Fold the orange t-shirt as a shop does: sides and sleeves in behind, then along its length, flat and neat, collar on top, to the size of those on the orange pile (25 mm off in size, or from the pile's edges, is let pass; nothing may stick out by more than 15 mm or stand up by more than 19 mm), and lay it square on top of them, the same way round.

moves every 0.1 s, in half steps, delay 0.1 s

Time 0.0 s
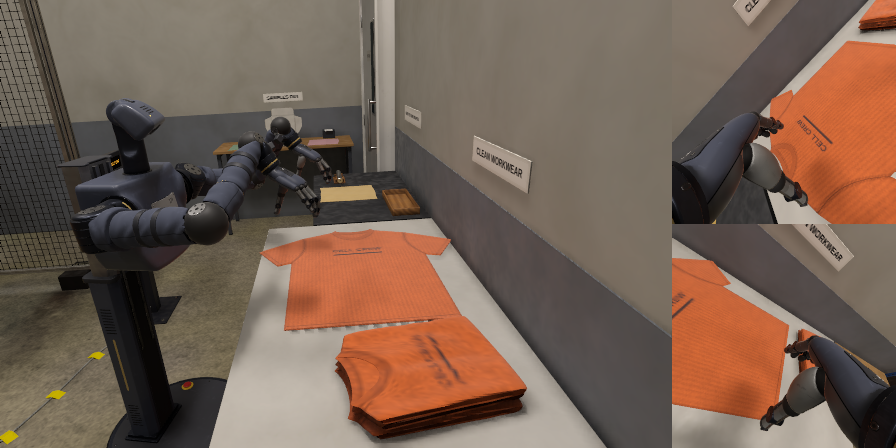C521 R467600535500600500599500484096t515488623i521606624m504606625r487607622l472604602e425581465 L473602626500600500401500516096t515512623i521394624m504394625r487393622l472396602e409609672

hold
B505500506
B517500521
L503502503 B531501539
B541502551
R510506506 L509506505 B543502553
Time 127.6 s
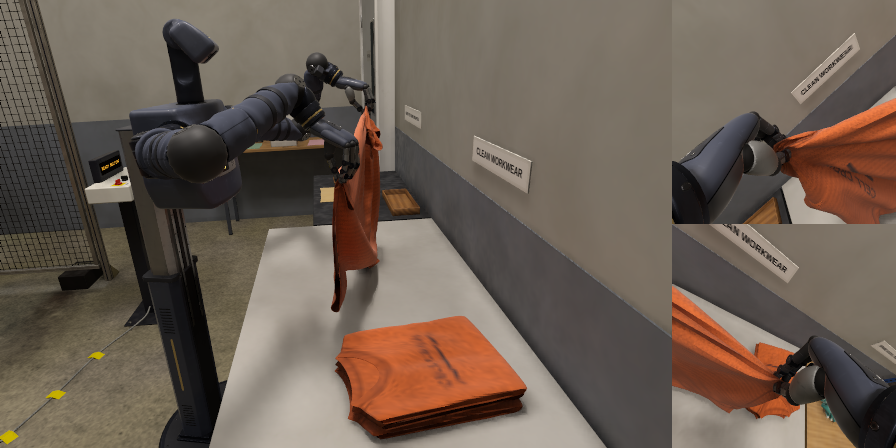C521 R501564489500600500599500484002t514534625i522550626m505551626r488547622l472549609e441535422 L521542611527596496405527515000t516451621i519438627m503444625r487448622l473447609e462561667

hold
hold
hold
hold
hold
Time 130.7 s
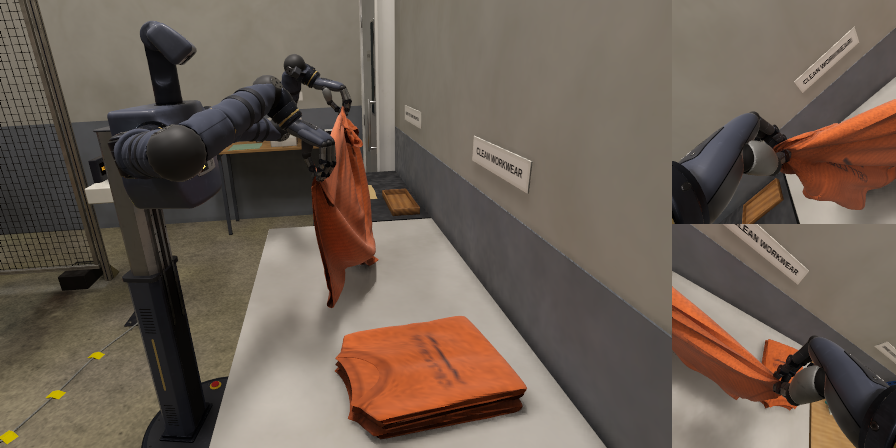C521 R485564498500600500599500489002t514534625i522550626m505551626r488547622l472549609e429535428 L499543621527596497404527510000t516451621i519438627m503444625r487448622l473447609e436561674

B437498528
B437498528
R498498499 B440498527
B445498523
B453498519
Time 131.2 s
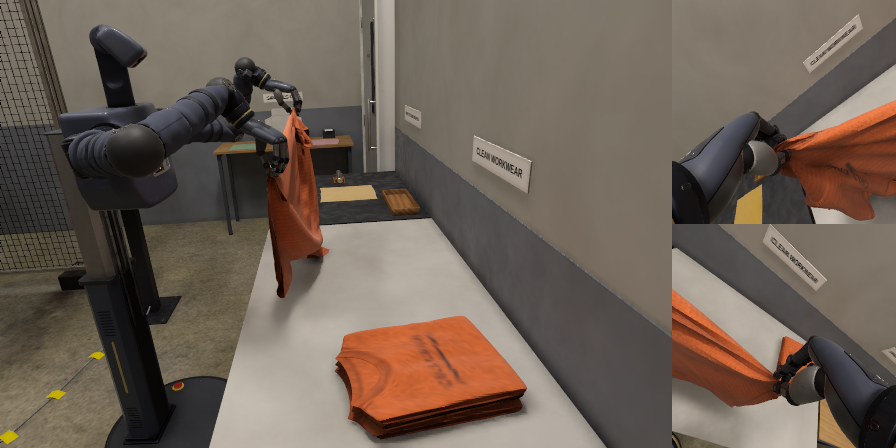C521 R455564513500600500600500500002t515534625i522550626m505551626r488547622l472549609e407535437 L455542637527596500404527500000t516451621i519438627m503444625r487448622l473447609e388561682

L507502498500500500500 B462499515
R508504496 L510502498 B473499510
B484499506
hold
hold
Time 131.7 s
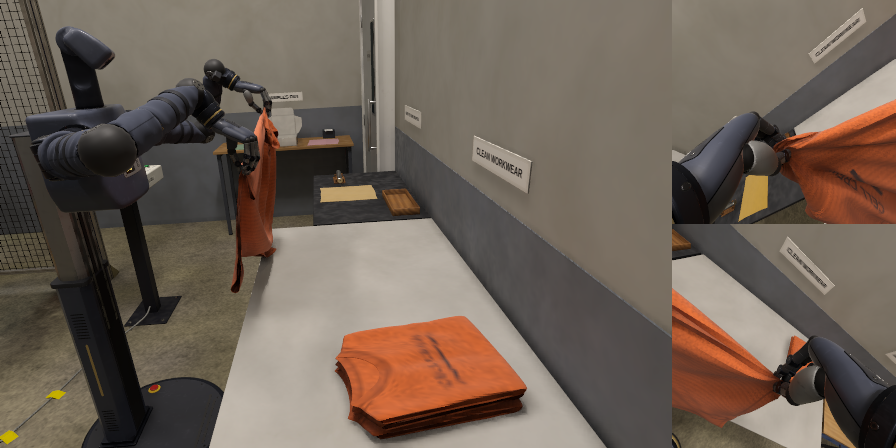C521 R438564519501600500600499506002t515534625i522550626m505551626r488547622l472549609e395535441 L431542643528596502404528494000t516451621i519438627m503444625r487448622l473447609e361561684

hold
hold
hold
hold
hold
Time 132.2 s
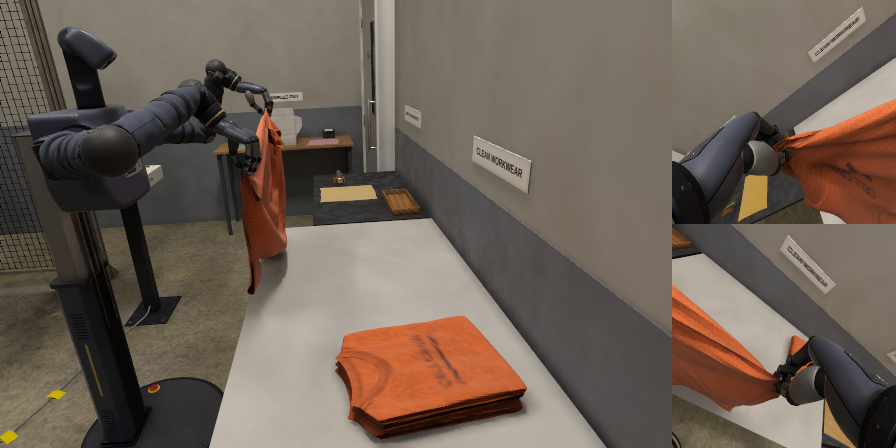C521 R439564519500600500600500505002t515534625i522550626m505551626r488547622l472549609e395535441 L433543643527596502404527494000t516451621i519438627m503444625r487448622l473447609e362561684

hold
R501500498 L501492498 B500500500
R495496493 L495488493
R490492487 L489488488e500484503
R486488480 L484488481e495476506
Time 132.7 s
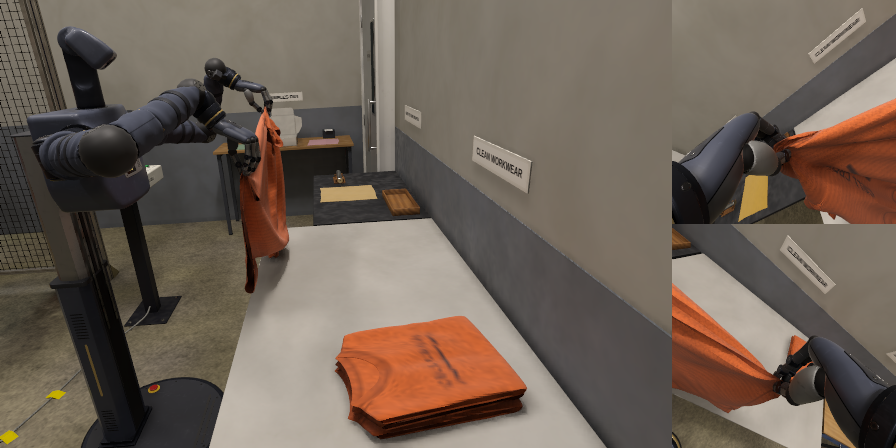C521 R438564518500600500600500505002t515534625i522550626m505551626r488547622l472549609e394535440 L432541642527596501404527494000t516451621i519438627m503444625r487448622l473447609e363560684

R484486476 L481486476e503480503
R482486472 L482486472e507478501
R482486469 L483486470e507474501
R482484469 L480482470e507472501
R480482468 L479482469e508470499
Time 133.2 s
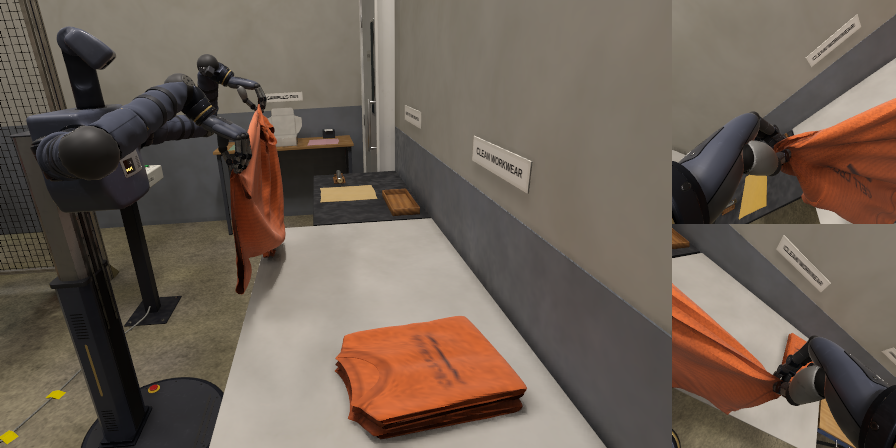C521 R434561512500600500600500505002t515534625i522550626m505551626r488547622l472549609e388534435 L427538636527596502404527494000t516451621i519438627m503444625r487448622l473447609e363554685

R480482468 L479482469e510468498
R482482469 L479482469e510468498
R484484473 L481486473e507470498
R484486476 L484488476e497478503
R488490480499500502500e487502494 L487490481e497480500
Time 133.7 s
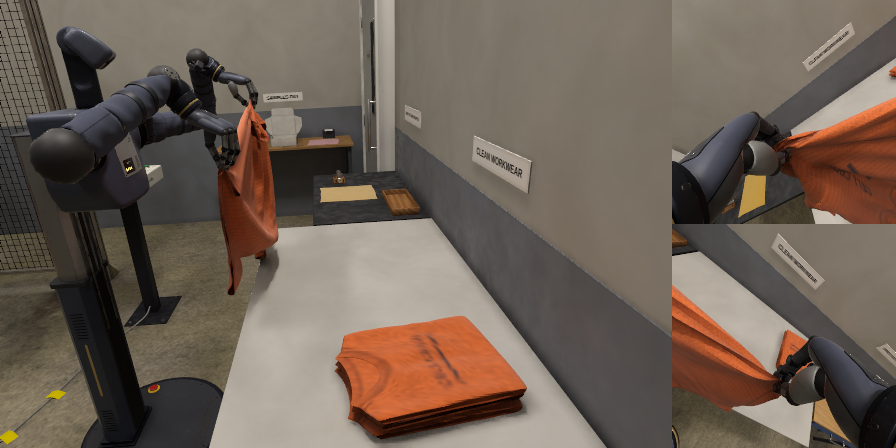C521 R429556503500600500600500505002t515534625i522550626m505551626r488547622l472549609e380534429 L422533627527596502404527494000t516451621i519438627m503444625r487448622l473447609e366545684

R490492484e486502491 L490490487500500500500e502488501
L495494493
R498498499
hold
hold
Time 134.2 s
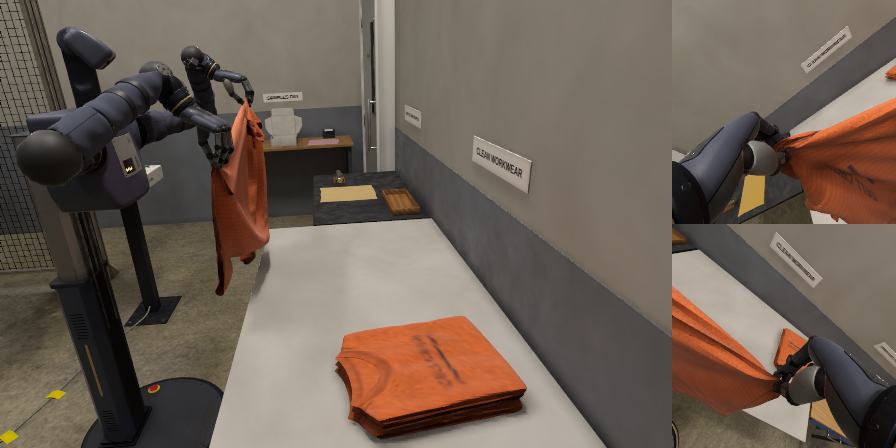C521 R427554500500600500600500505002t515534625i522550626m505551626r488547622l472549609e377534427 L420532624527596502404527495000t516451621i519438627m503444625r487448622l473447609e366541684

L500498500
hold
R502502501
R504504501
hold
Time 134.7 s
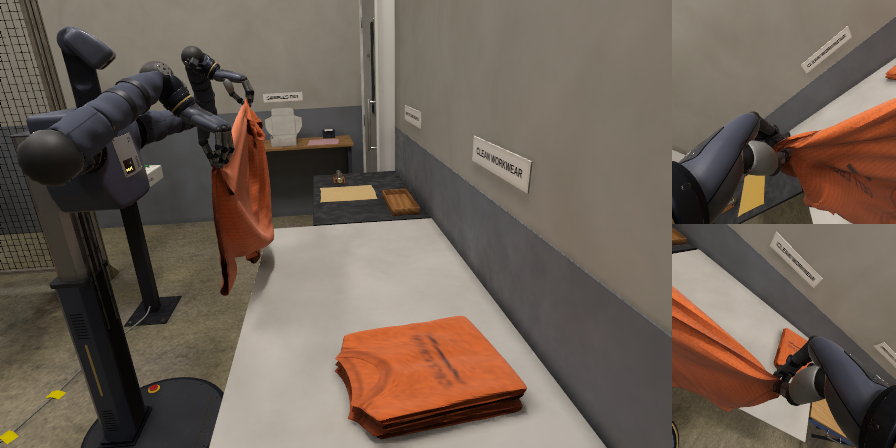C521 R427554500500600500600500505002t515534625i522550626m505551626r488547622l472549609e377534427 L420532624527596502404527494000t516451621i519438627m503444625r487448622l473447609e366541684

hold
R499500502
hold
hold
R501506498 L500506500
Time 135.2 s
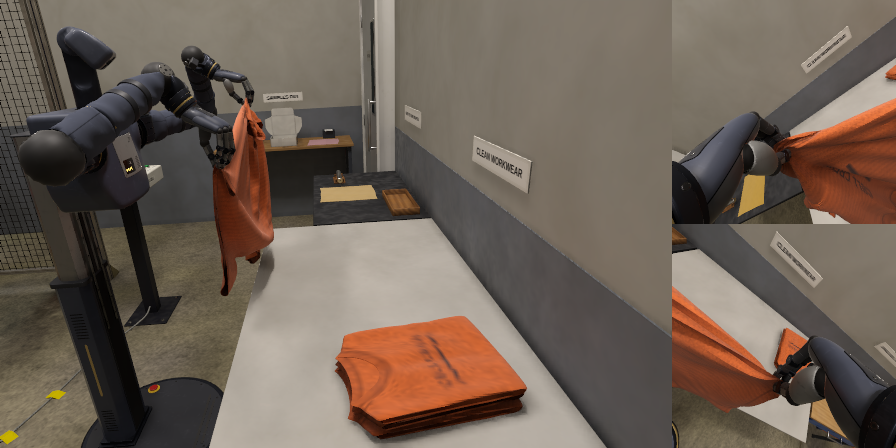C521 R427555500500600500600500505002t515534625i522550626m505551626r488547622l472549609e378534427 L420532624527596502404527494000t516451621i519438627m503444625r487448622l473447609e366541684

R501516498 L500516500
R500522497 L500522500
R500526497 L502526501
R501528498 L503530500
R504530498501498498500 L506532500
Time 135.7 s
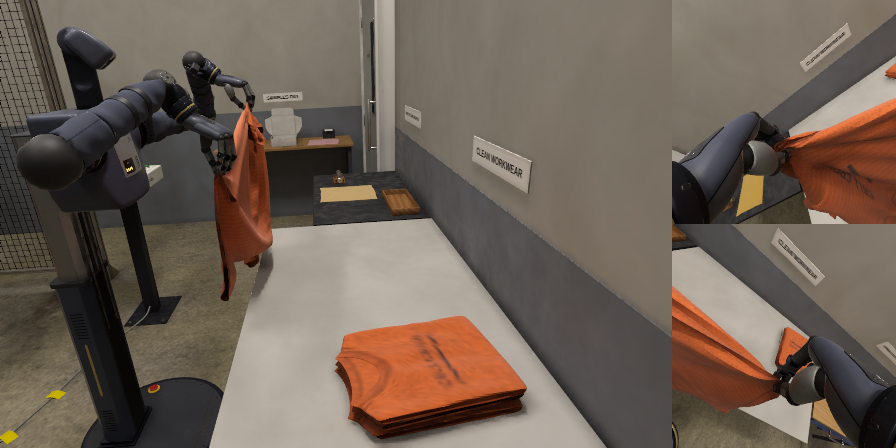C521 R428559500500600500600500505002t515534625i522550626m505551626r488547622l472549609e377536426 L420536624527596502404527494000t516451621i519438627m503444625r487448622l473447609e364544685

R507534498 L508534499
R507536498500500500500 L510536501
R510534498 L512534502
R513532500 L513534500
R518532500 L520534501
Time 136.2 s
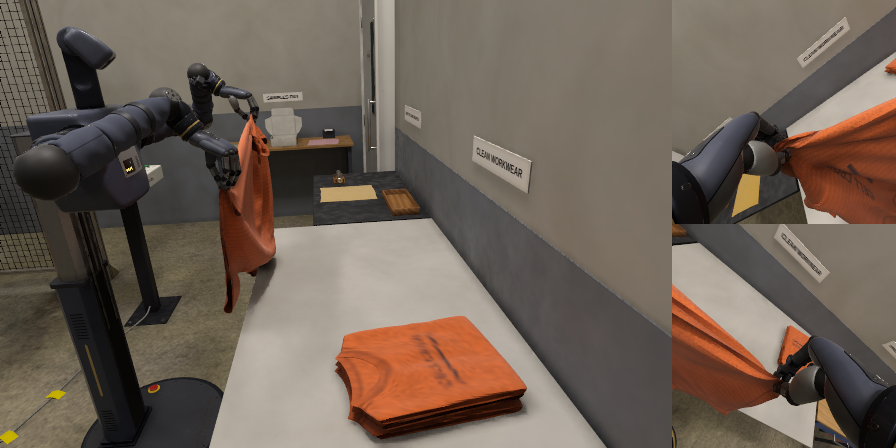C521 R430569499500600500600500506002t515534625i522550626m505551626r488547622l472549609e375540425 L423546624527596502404527495000t516451621i519438627m503444625r487448622l473447609e360548687

R526532501 L527532502
R534532500 L536532501
R540532500 L541532501
R546530502 L546532502
R547530503 L548530502
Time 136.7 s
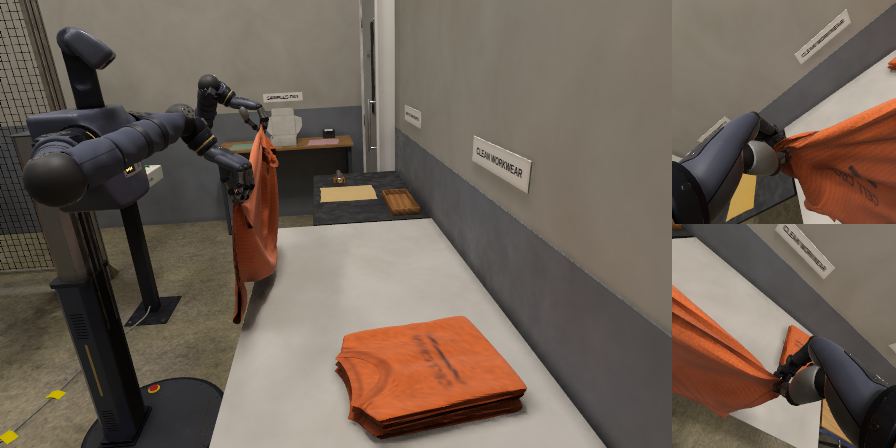C521 R436577500500600500600500506002t515534625i522550626m505551626r488547622l472549609e378544426 L430554624527596502404527495000t516451621i519438627m503444625r487448622l473447609e360552686

R547530500 L548532502
R546532502e518506510 L546532502
R543534502 L543534502
R541532501 L543534502
R541534501 L543536502
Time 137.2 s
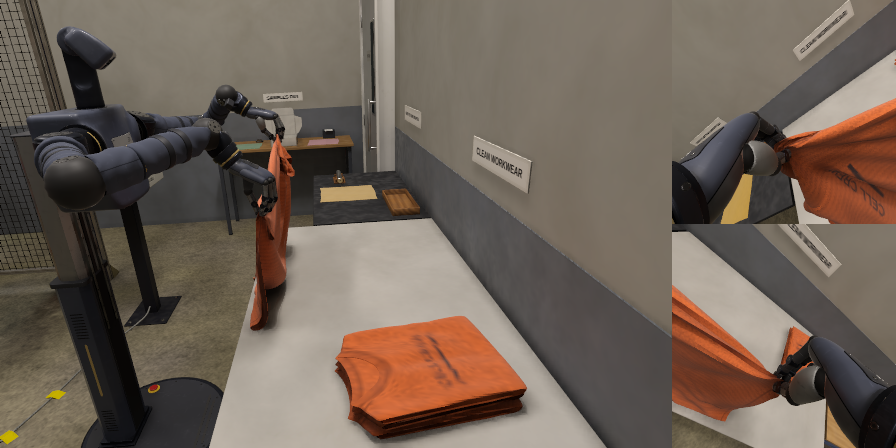C521 R451587500500600500600500506002t515534625i522550626m505551626r488547622l472549609e383546430 L444565625527596502404527495000t516451621i519438627m503444625r487448622l473447609e365557684

R543534502 L543536502
R541536501 L543536502e511514493
R541534501 L543534502e512512492
R538534501 L541534501e511520491
R538532501 L541534501e513520488
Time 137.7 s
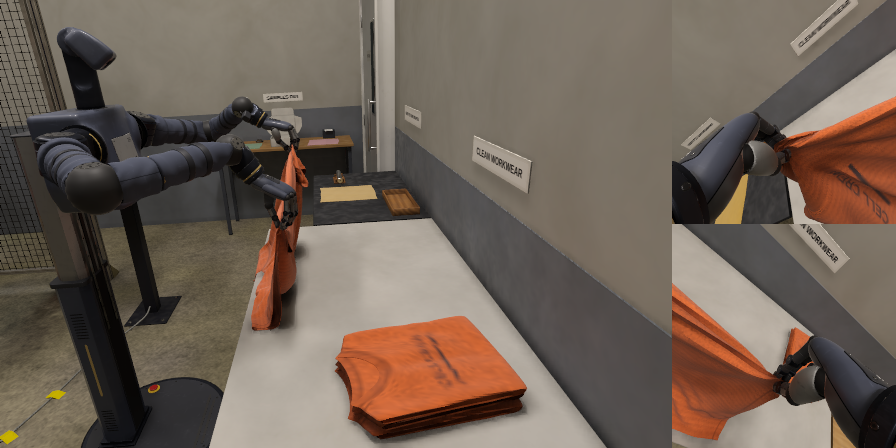C521 R463597501500600500600500506002t515534625i522550626m505551626r488547622l472549609e389550434 L457575625527596502404527495000t516451621i519438627m503444625r487448622l473447609e369562681

R538532501 L540534502e512518489
R538534501 L538532501e512518489
R537532503 L538532501e513518488
R536530501 L537530503e513514488
R534528500 L536528501e513512488
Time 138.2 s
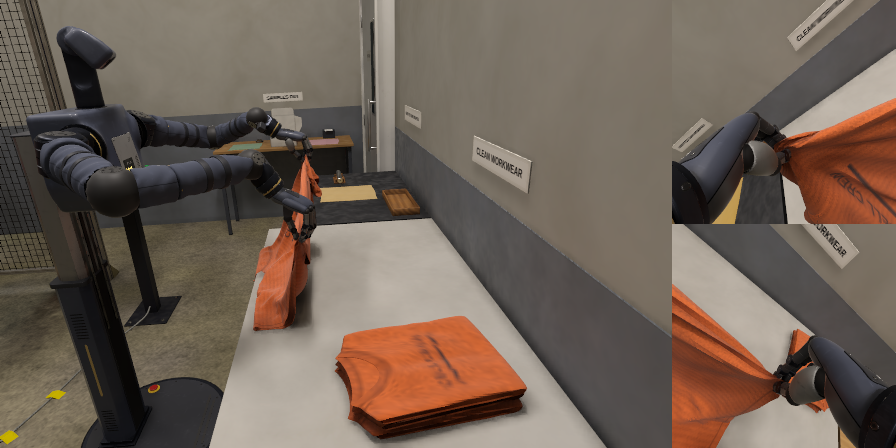C521 R473606501500600500600500506002t515534625i522550626m505551626r488547622l472549609e394554440 L468584626527596501404527495000t516451621i519438627m503444625r487448622l473447609e373567676

R533526502 L534528500e514512486
R530526502 L531526500e513510488
R527524502 L530524502
R526522501 L528522500
R524520499 L524522502
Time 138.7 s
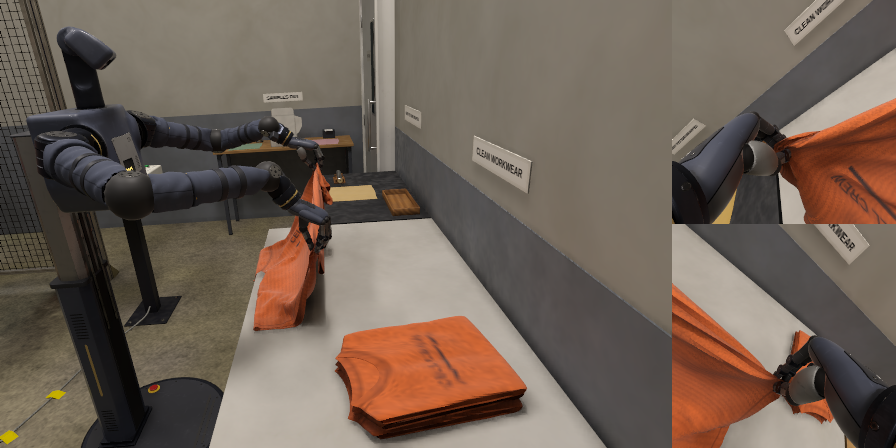C521 R482614502500600500600500506002t515534625i522550626m505551626r488547622l472549609e399557445 L477592626527596502404527495000t516451621i519438627m503444625r487448622l473447609e378570672

R521518502 L523518501
R520518501 L520516501
R516516500 L517514501
R513512500 L514512502
R508506499 L508508499
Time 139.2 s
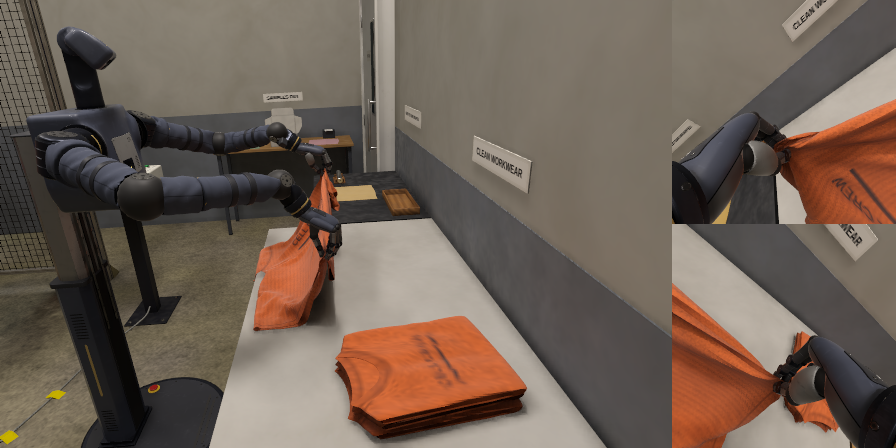C521 R488619502500600500600500506002t515534625i522550626m505551626r488547622l472549609e402560450 L484598626527596502404527495000t516451621i519438627m503444625r487448622l473447609e381572669

hold
hold
L499498502
hold
hold
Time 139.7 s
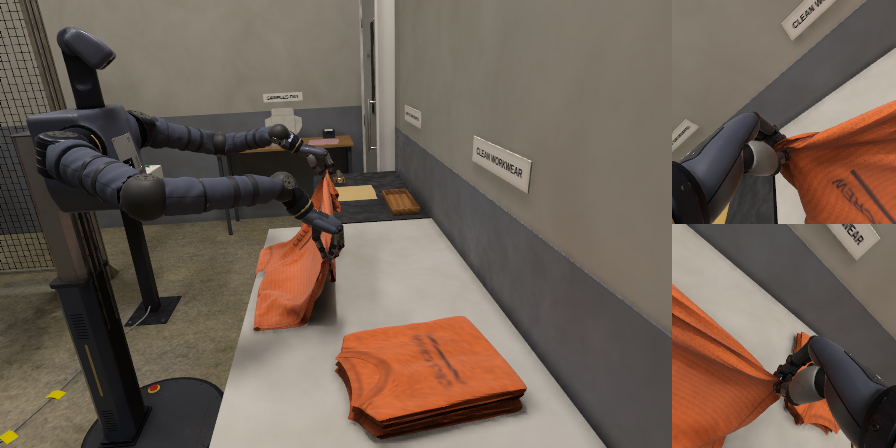C521 R490620502500600500600500506002t515534625i522550626m505551626r488547622l472549609e402560451 L485599626527596502404527495000t516451621i519438627m503444625r487448622l473447609e381572668

R497500500 L497498500 B501500500
R494500500 L493498499 B503500500
R493500499 L492500501 B504500500
R491500498 L492500501 B505500500
R487500500 L488500498 B506500500
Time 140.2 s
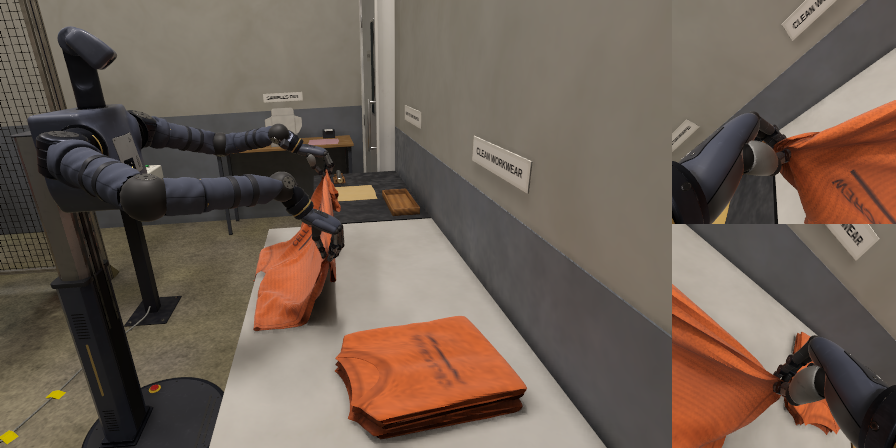C521 R490620502500600500600500506002t515534625i522550626m505551626r488547622l472549609e403560450 L485599627527596502404527495000t516451621i519438627m503444625r487448622l473447609e382573669

R483500499 L486498498 B507500500
R481500497 L483498499 B508500500
R481500497 L480498499 B509500500
R480500499 L479500500 B510500500
R477500499 L479500500 B512500500
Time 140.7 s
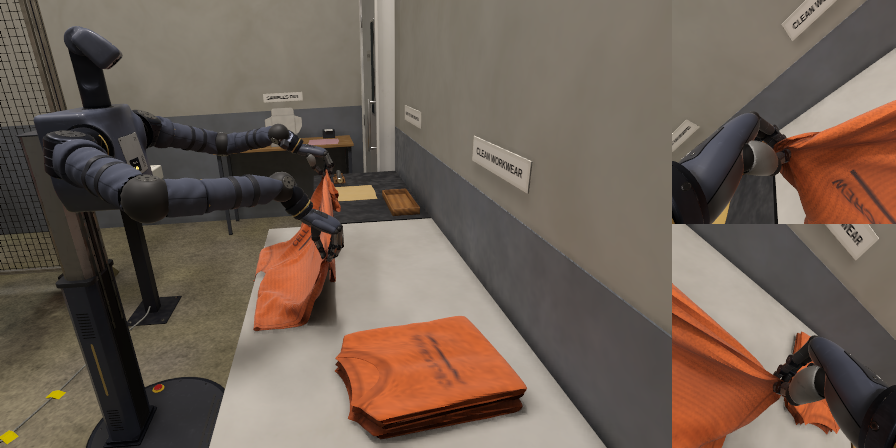C521 R489620502500600500600500506002t515534625i522550626m505551626r488547622l472549609e405560447 L485598626528596502404528495000t516451621i519438627m503444625r487448622l473447609e383573671

R477500499 L476500498 B513500500
R476500498 L476500498 B513500501
R473500498 L474500499 B513500501
R470500498 L470500498 B514500500
R469500497 L467500498 B515500500
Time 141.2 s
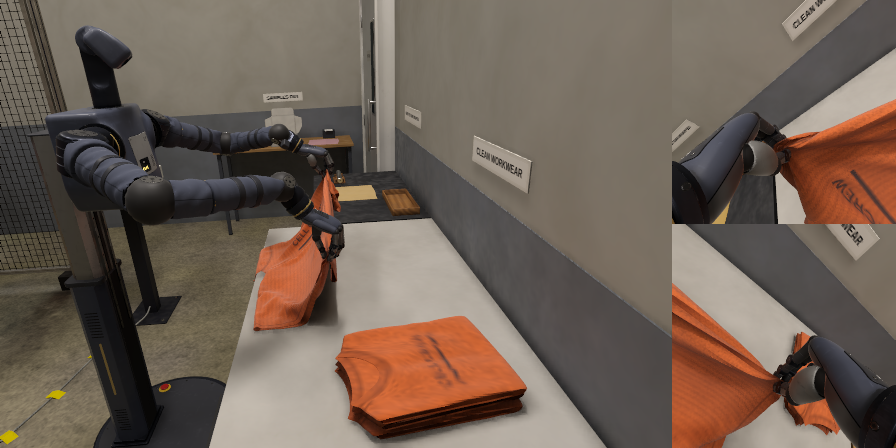C521 R490620502500600500600500506002t515534625i522550626m505551626r488547622l472549609e408560444 L485599626528596502404528494000t516451621i519438627m503444625r487448622l473447609e386573675

R470500498 L469498500 B516500500
R470500498 L470500498 B516500500
R467500498 L470500498e479492516 B516500500
R466498497 L467500498e479492516 B516500500
R467498498 L464498499e476496516 B517500500
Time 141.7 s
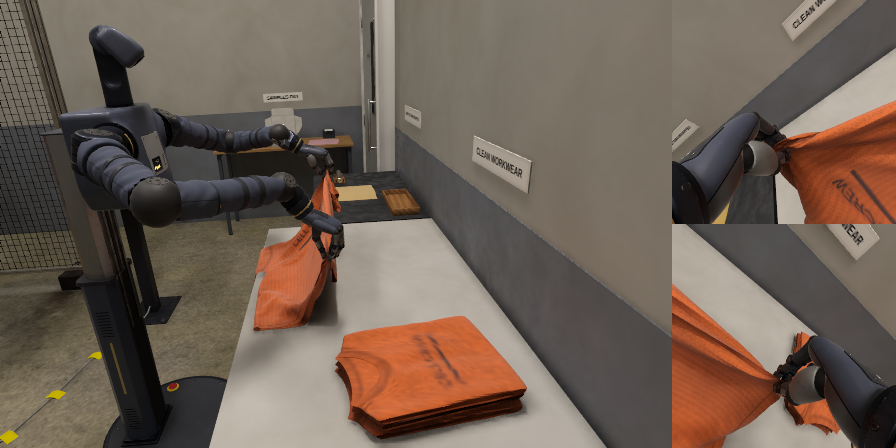C521 R490620502500600500600500506002t515534625i522550626m505551626r488547622l472549609e412560439 L485599626528596502404528495000t516451621i519438627m503444625r487448622l473447609e389572679

R467500498 L464500499e478496513 B517500500
R467500498 L467500498e478494513 B516500500
R467502498 L469500497e478496513 B516500500
R466500497 L467498498e481490513 B516500500
R469498497 L467498498 B516500500
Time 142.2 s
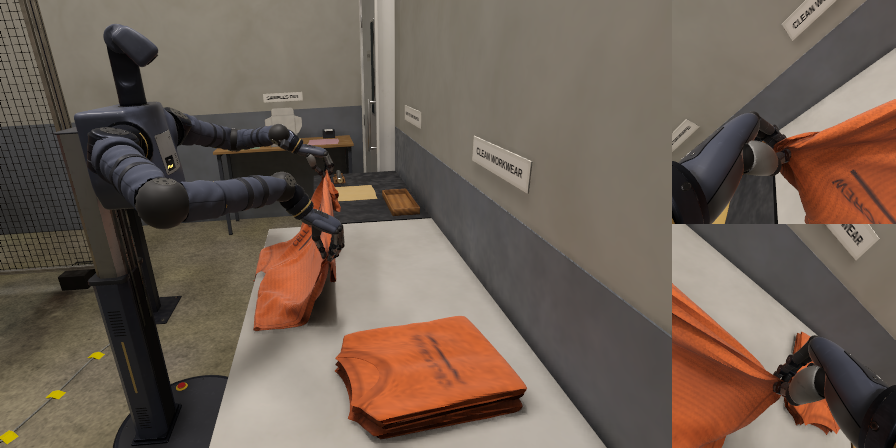C521 R490620502500600500600500506002t515534625i522550626m505551626r488547622l472549609e417559436 L485599627528596502404528495000t516451621i519438627m503444625r487448622l473447609e392571683

R470498498 L470498498 B516500500
R470500498 L472500500 B515500500
R471502497 L472500500 B515500500
R472500500 L470500498 B514500500
R473500498 L473500498 B513500500
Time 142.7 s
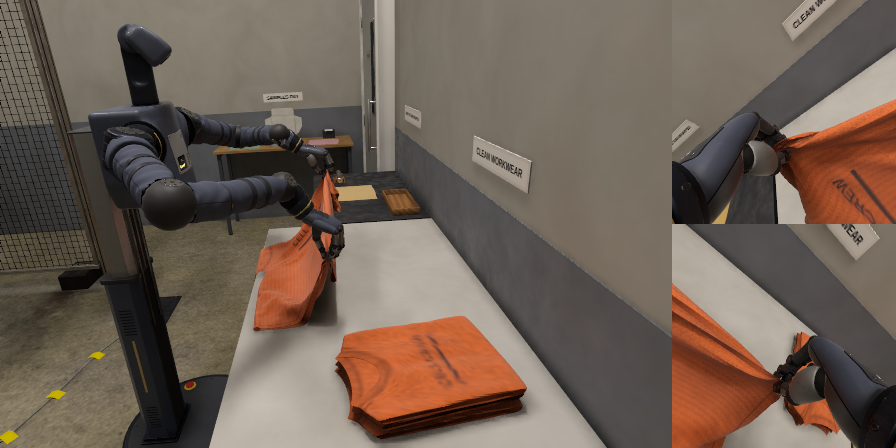C521 R490620502500600500600500506002t515534625i522550626m505551626r488547622l472549609e421559433 L485599627528596502404528494000t516451621i519438627m503444625r487448622l473447609e396568686

R473500498 L476498498 B512500500
R476498498 L477498499 B512500500
R480498499 L479500500 B511500500
R482500500 L480500499 B510500500
R483500499 L483498499 B508500500
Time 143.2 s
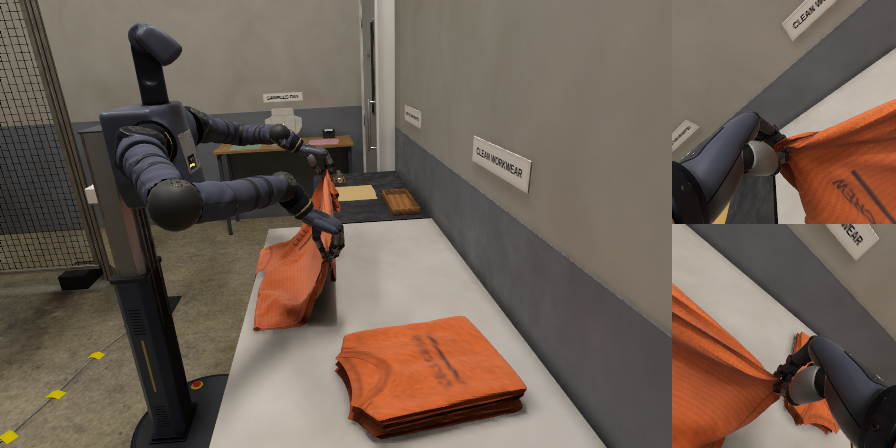C521 R490620502500600500600500506002t515534625i522550626m505551626r488547622l472549609e425559431 L485599627527596502404527495000t516451621i519438627m503444625r487448622l473447609e398567689

R483500499 L484498500 B507500500
R486500498 L486500498 B506500500
R488500498 L488500498 B506500500
R493500499 L492500501 B504500500
R494500500 L494500500 B503500500
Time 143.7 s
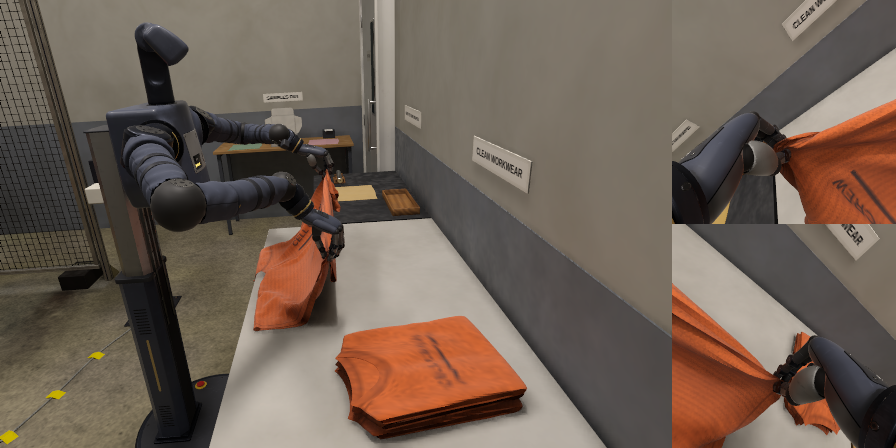C521 R490620502500600500600500506002t515534625i522550626m505551626r488547622l472549609e426559430 L485599626528596502404528495000t516451621i519438627m503444625r487448622l473447609e400566690

hold
hold
hold
hold
hold
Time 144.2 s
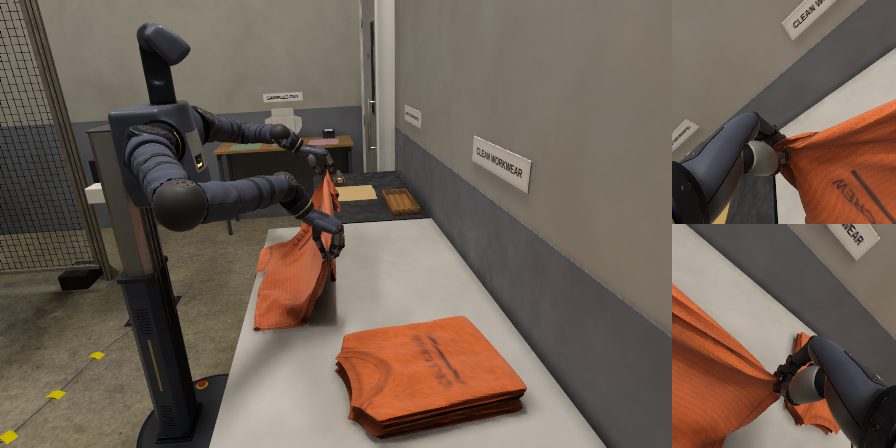C521 R490620502500600500600500506002t515534625i522550626m505551626r488547622l472549609e427559430 L485599627527596502404527494000t516451621i519438627m503444625r487448622l473447609e400565690

L500492500
hold
Re500504500 L497494500e502504501
R500498500 Le502510501
Re498512499 Le503514500
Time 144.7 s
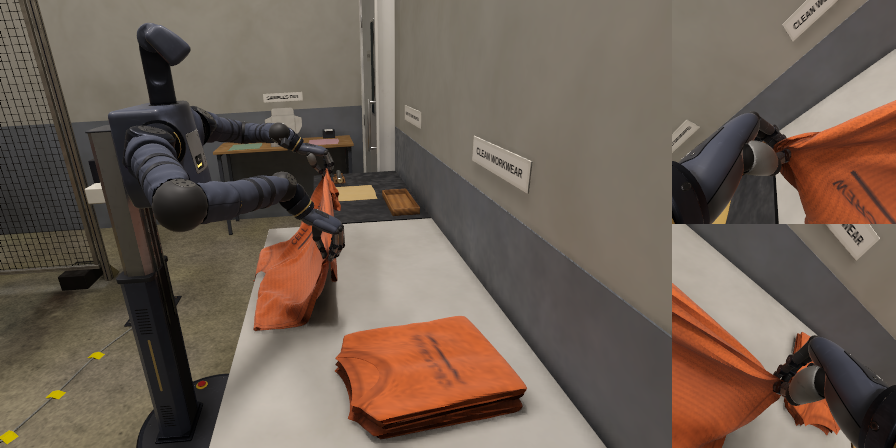C521 R490620502500600500600500506002t515534625i522550626m505551626r488547622l472549609e427559430 L485598626527596502404527495000t516451621i519438627m503444625r487448622l473447609e400565690

Re497516497 L502498501e506516500
Re497518497 Le507520501
R498498499e500520497 Le507524501
Re500522497 Le508526499
Re498524499 Le508528499
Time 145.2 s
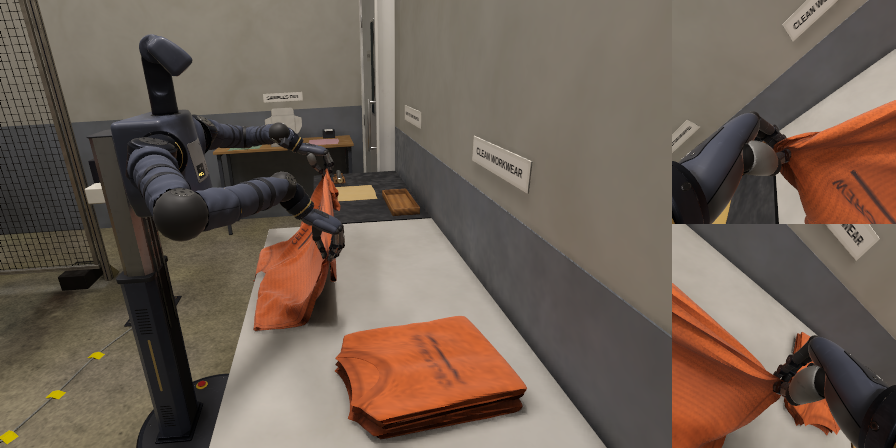C521 R490620502500600500600500506002t515534625i522550626m505551626r488547622l472549609e427564429 L485598627527596502404527494000t516451621i519438627m503444625r487448622l473447609e402571690

Re500526500 Le510528498
Re501526498 Le511530499
Re501526498 Le513532498
Re503528500 Le514532496
Re503528500 Le514530496
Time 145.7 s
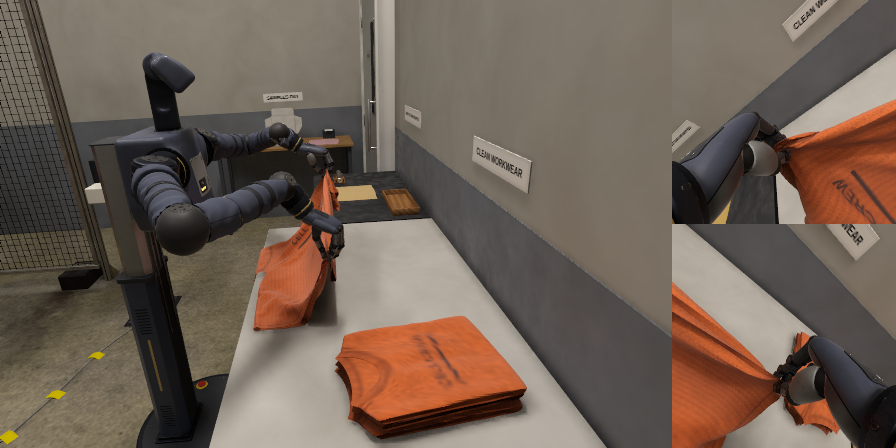C521 R490620502500600500600500506002t515534625i522550626m505551626r488547622l472549609e427571429 L485597627527596502404527495000t516451621i519438627m503444625r487448622l473447609e404579690

Re503526500 Le515530497
Re504528501 Le517532496
Re504528501 Le517532496
Re504524501 Le515526494
Re503520503 L500500500e512522495
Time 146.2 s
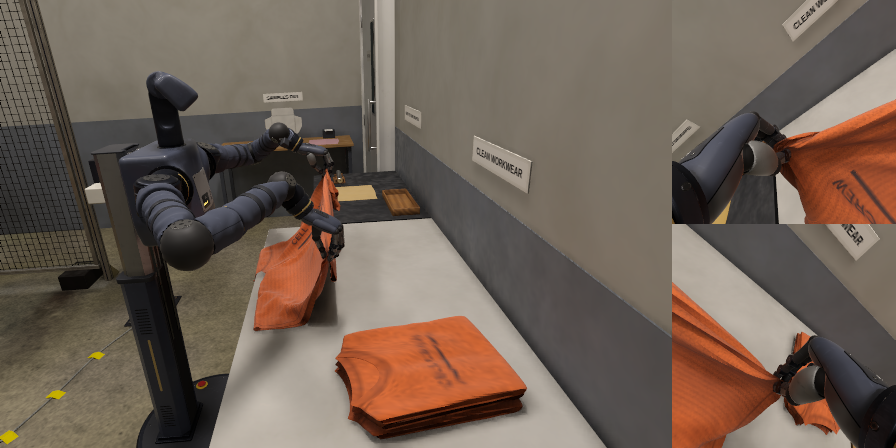C521 R490620502500600500600500506002t515534625i522550626m505551626r488547622l472549609e427579429 L485597627527596502404528494000t516451621i519438627m503444625r487448622l473447609e409588689

R500502500e503516503 Le511518496
Re502514501 Le510514498
hold
L500500500
hold
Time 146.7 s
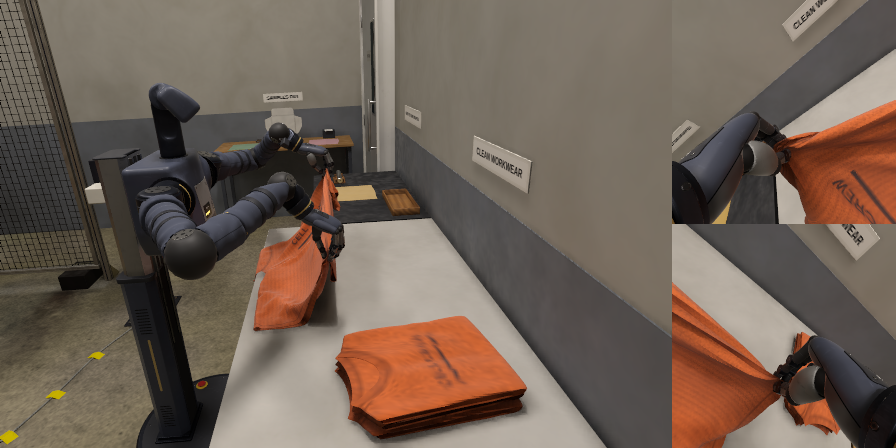C521 R490620502500600500600500506002t515534625i522550626m505551626r488547622l472549609e428583429 L485598627527596502404527494000t516451621i519438627m503444625r487448622l473447609e411592688

hold
hold
hold
R503504500 L507506501
R508508499 L512510502
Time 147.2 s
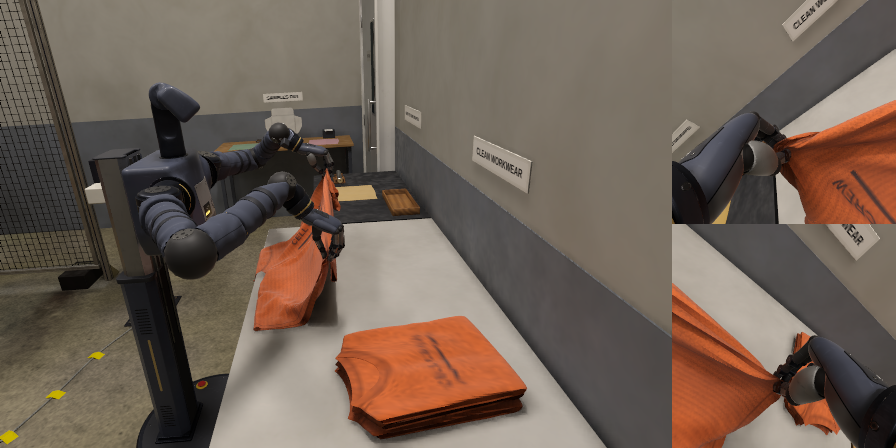C521 R490620502500600500600500506002t515534625i522550626m505551626r488547622l472549609e428583429 L485598627527596502404527494000t516451621i519438627m503444625r487448622l473447609e411592688

R513510500 L516514500
R513512500 L518516500
R516512500 L520518501
R516514500 L521520502
R516516500 L524522502500500500500
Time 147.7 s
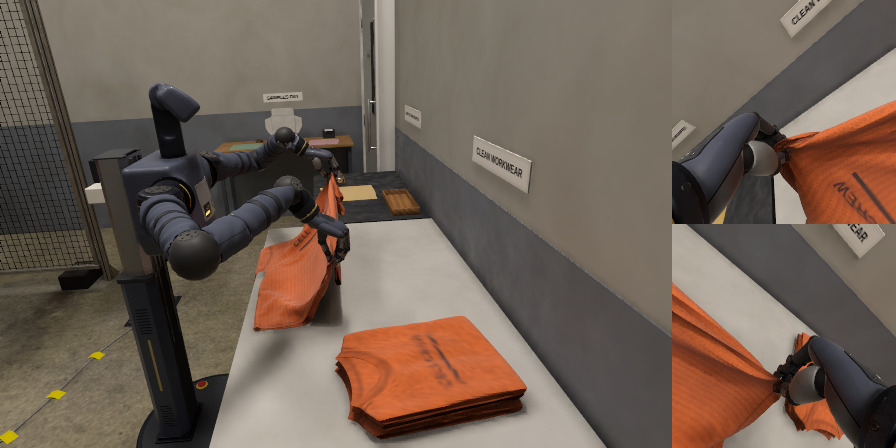C521 R493623502500600500600500506002t515534625i522550626m505551626r488547622l472549609e429584430 L489602627527596502404527495000t516451621i519438627m503444625r487448622l473447609e412594687

R517518501 L527522502
R520518501 L530524502499500502500
R521518500 L530526502
R523520501 L531528503
R523520501 L531530503502500501500
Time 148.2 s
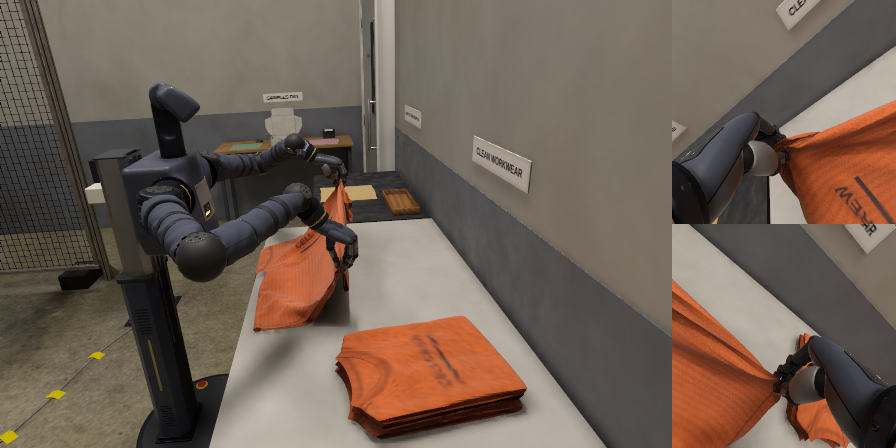C521 R499628502500600500600500506002t515534625i522550626m505551626r488547622l472549609e432586432 L498609627526597501404526495000t516451621i519438627m503444625r487448622l473447609e415598686

R523520501 L533530502
R526522501 L536530501
R526524501 L537532503
R526524501 L537534503499500502500
R527524502 L537534503
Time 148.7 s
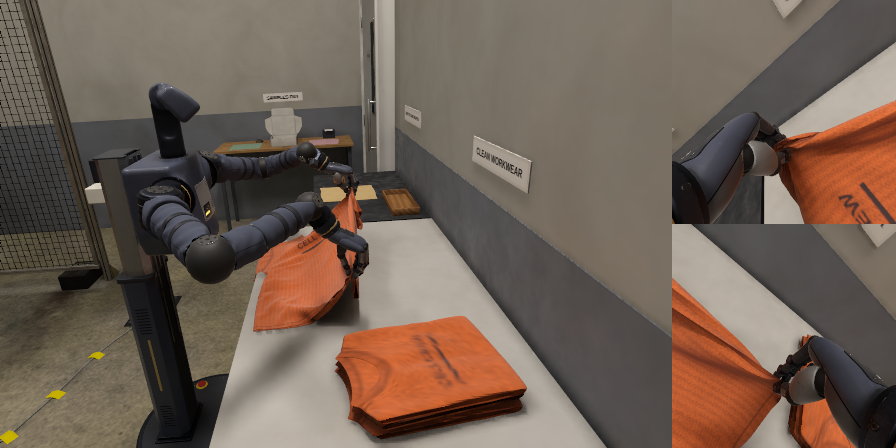C521 R506634503500600500600500506002t515534625i522550626m505551626r488547622l472549609e435588434 L508618628525597502403525495000t516451621i519439627m503444625r487448622l473447609e419602683

R527524502 L539534504
R528524500 L539536504
R528524500 L539536504502500501500
R528526500 L540536502
R528526500 L540536502499498502500
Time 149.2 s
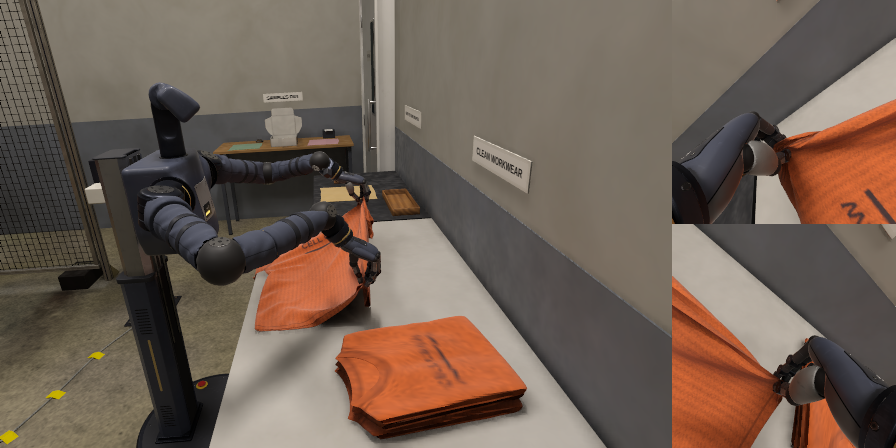C521 R514641503500600500600500506002t515534625i522550626m505551626r488547622l472549609e439591437 L519628629523597502403523495000t516451621i519439627m503444625r487448622l473447609e423606679

R528526500 L539538504
R528526500 L539536504500500500500
R527526502 L539536504502500501500
R526526501 L539536504500500503500
R527526502 L540536502
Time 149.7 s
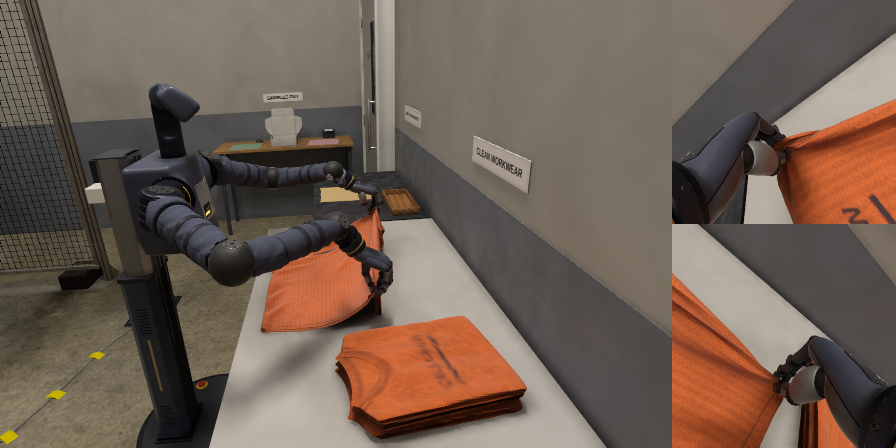C521 R521648504500600500600500506002t515534625i522550626m505551626r488547622l472549609e443594441 L529638630522598501403522494000t516451621i519439627m503444625r487448622l473447609e429611673

R527526499 L539534504
R526524501 L536536504502500501500
R526524501 L534536503500500503500
R527522502 L536534501
R527520499 L534534503499500502500
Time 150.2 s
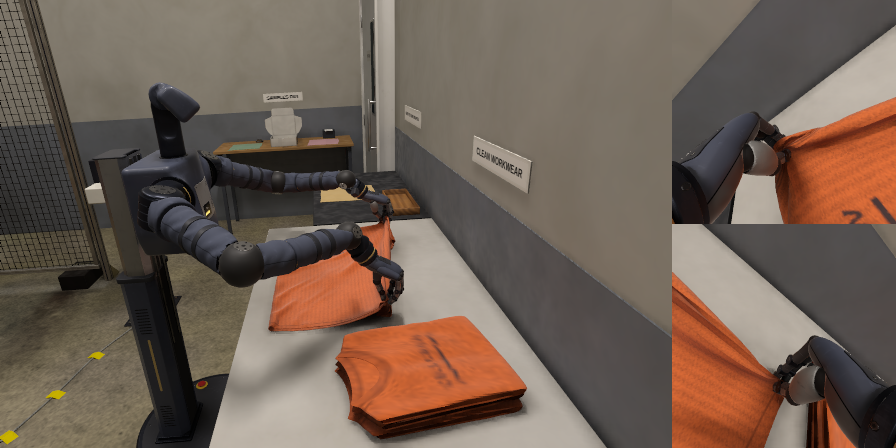C521 R529655504500600500600500506002t515534625i522550626m505551626r488547622l472549609e446598446 L539648631519598501402519495000t516451621i519439627m503444625r487448622l473447609e435614666

R526518501 L534532503500500503500
R526516501 L533530502
R526516501 L531526503
R524514499 L530524505500498500500
R523512501 L531520503
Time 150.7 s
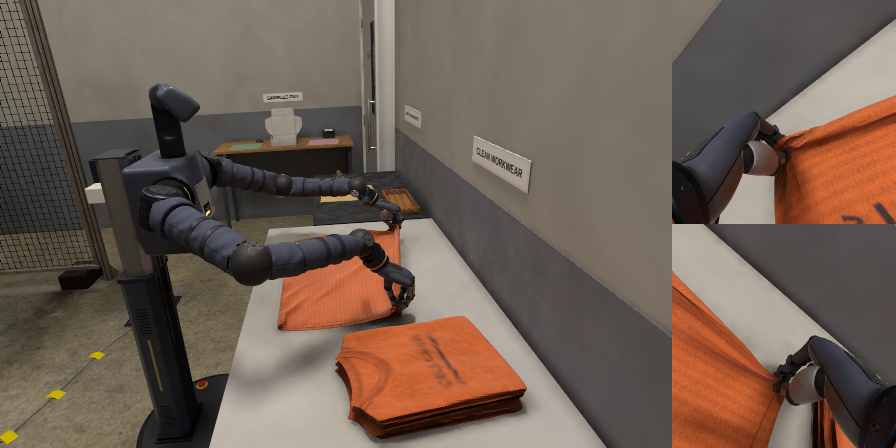C521 R537661504500600500600500506002t515534625i522550626m505551626r488547622l472549609e450600451 L550657631517598501402517495000t516451621i519439627m503444625r487448622l473447609e441615658

R523510501 L530518502
R521510500 L527516502
R520508498 L527514502
R518506500 L527510502
R517506501 L524510502
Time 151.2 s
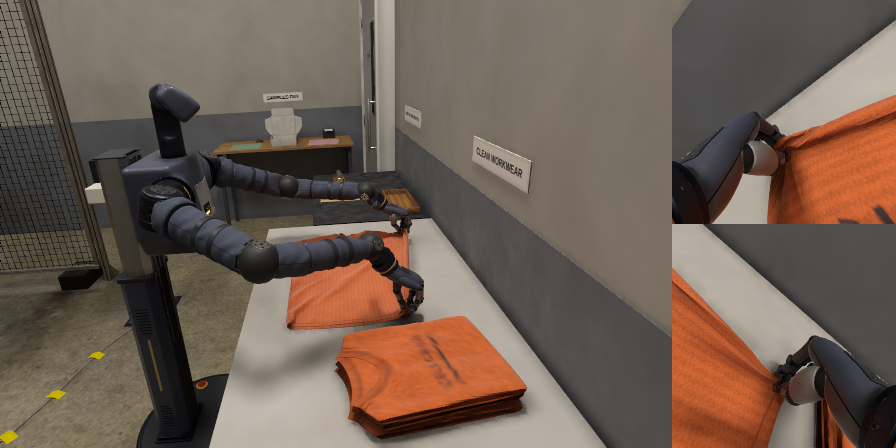C521 R543663504500600500600500506002t515534625i522550626m505551626r488547622l472549609e453601456 L558662632517599501402517494000t516451621i519439627m503444625r487448622l473447609e447614649

R514506502 L519510503
R512504502 L516506503
L509502502
R501500498 L503500500
hold
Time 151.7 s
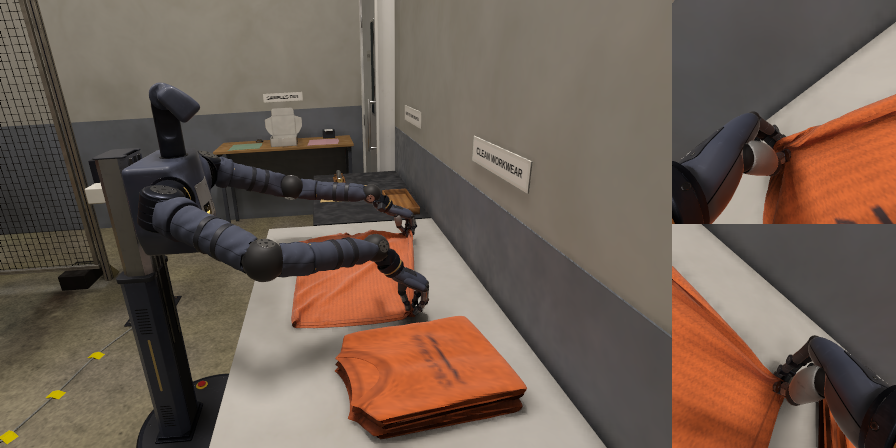C521 R546665505500600500600500506002t515534625i522550626m505551626r488547622l472549609e455602459 L562664632517599501402517494000t516451621i519439626m503444625r487448622l473447609e451613642

hold
hold
L500492500
hold
hold
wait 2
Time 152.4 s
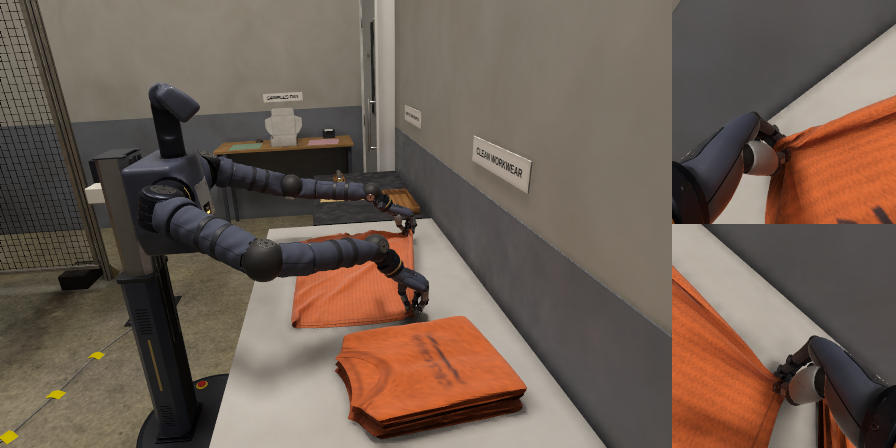C521 R546665504500600500600500506002t515534625i522550626m505551626r488547622l472549609e455602459 L562663632517598501402517494000t516451621i519439626m503444625r487448622l473447609e451612642

L500512500t502483491i501519493m501506497r500499500l499498500
L499516502t501500498i501505497m501494499r500490501l497488502
Lt499527503i501487499m500479500r500474501l498475501
Lt498536503i500479499m500474500r500471500l500472500
L500500500t499539502i500476500
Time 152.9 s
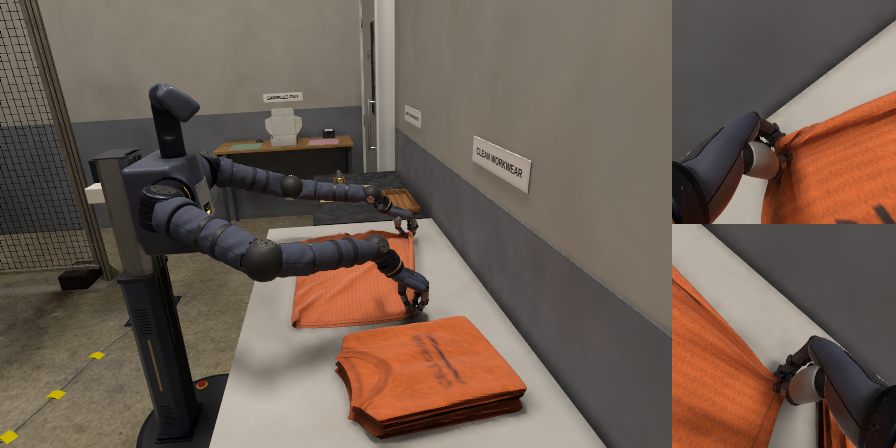C521 R546665504500600500600500506002t515534625i522550626m505551626r488547622l472549609e455602459 L562665632517598501402517494003t517456621i521438625m504438625r487438623l470435611e451613641

Lt499524500i500486500m500489500r500490499l502489498
L501498498t499511499i500495500r500495499
L500494500t499504500
L500490500
L499486502t500499500
